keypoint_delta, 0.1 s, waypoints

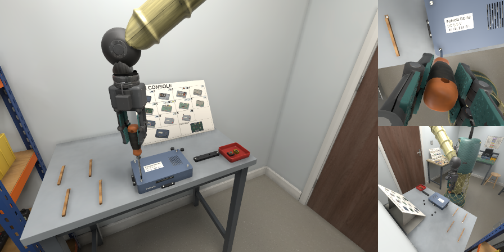R -157 249 445, 0 100 0, 100 0 -3, 31. Base. Camera 472, 0 44 90, 100 -1 0

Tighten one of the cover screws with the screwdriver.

R499501501516499479488499519 B500500500
